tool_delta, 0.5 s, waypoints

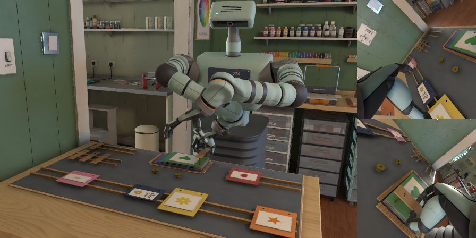R 100 431 1151, -4 100 2, -92 -5 39, 10, tips 14 23 90, 15 55 92, 5 37 55. L 29 306 936, -6 100 -6, 92 3 -38, 81, tips 13 26 94, 18 -104 95, 3 -105 96. Base. Camera 1267, 0 24 97, 100 -2 0

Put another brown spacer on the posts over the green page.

R500499504500500500490t500502499i500495498m500500500 L500500500t500500500m500500500 B500500500
